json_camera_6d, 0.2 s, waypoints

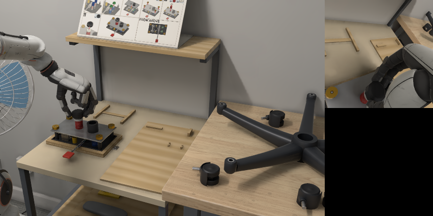R -319 14 1474, -1 89 45, 97 -10 24, 39, tips 22 37 177, 34 97 178, 9 97 178, -14 61 79, -31 59 72. Base. Camera 785, 1 -90 -44
{"arm": {"position": [-0.319, 0.014, 1.474], "rotation": [-0.259, -0.435, 0.862, 0.966, -0.104, 0.237], "gripper": 0.039, "thumb": [0.022, 0.037, 0.177], "index": [0.034, 0.097, 0.178], "middle": [0.009, 0.097, 0.178], "ring": [-0.014, 0.061, 0.079], "little": [-0.031, 0.059, 0.072]}, "base": [0.000, 0.000, 0.000]}

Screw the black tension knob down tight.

{"arm": {"position": [-0.320, 0.014, 1.474], "rotation": [0.061, -0.435, 0.898, 0.998, 0.038, -0.049], "gripper": 0.024, "thumb": [0.022, 0.044, 0.175], "index": [0.033, 0.094, 0.177], "middle": [0.009, 0.094, 0.177], "ring": [-0.014, 0.061, 0.079], "little": [-0.031, 0.059, 0.072]}, "base": [0.000, 0.000, 0.000]}
